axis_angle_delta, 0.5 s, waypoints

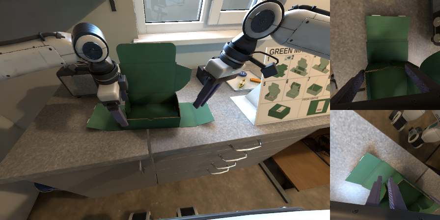R 446 -159 113, 7 26 -96, -51 84 19, 18. L 476 130 71, 16 0 -99, 98 9 16, 114. Base. Head -5 47. Camera 148 -7 408, 68 -6 -73, -8 -100 0

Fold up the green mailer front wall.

right position: 0.2 -10.3 -6.5; rotation: -0.26 0.28 -0.92 32.9; gripper: 0.0
left position: 0.0 0.1 -0.8; rotation: 0.03 1.00 0.01 1.6; gripper: 11.3
base: 0.0 0.0 0.0
